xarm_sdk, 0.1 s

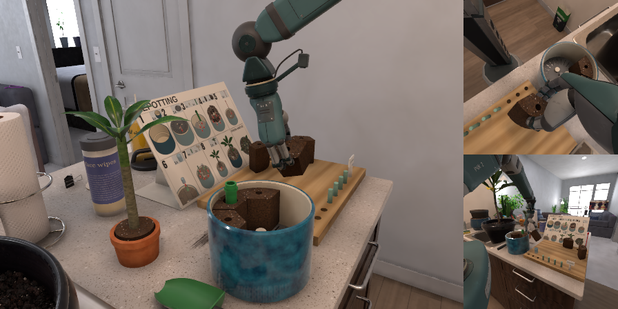R 452 327 1103, 25 -59 -77, -60 53 -60, 43, tips 15 17 124, 24 74 125, 7 75 125. Base. Camera -84 759 1358, 82 -45 -36, -49 -87 -3
arm.set_servo_cartesian([451.7, 327.0, 1102.9, -142.0, -12.6, -141.2])
arm.set_gripper_position(381)
arm.move_thumb(15.1, 16.5, 124.3)
arm.move_index(24.1, 73.7, 125.2)
arm.move_middle(6.9, 75.4, 125.3)
base.move(0.0, 0.0, 0.0)

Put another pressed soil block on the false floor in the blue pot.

arm.set_servo_cartesian([435.1, 347.6, 1118.4, -140.3, -6.3, -158.5])
arm.set_gripper_position(248)
arm.move_thumb(15.8, 28.2, 122.8)
arm.move_index(23.5, 68.6, 124.4)
arm.move_middle(6.5, 69.2, 123.9)
